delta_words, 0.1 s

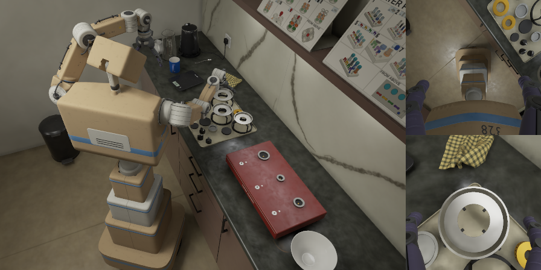R 165 1211 1597, 19 82 54, 94 1 -34, 126, tips 0 -82 142, 0 81 143. L -258 879 1370, 0 100 0, 97 0 -23, 126, tips 0 75 146, 0 -74 147. Base. Camera 1333, 2 72 70, 100 -3 0

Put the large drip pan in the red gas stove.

R right 1 down 1 away 3 tipaway 0t500501500i500500500 L right 0 tipaway 0 B500500500
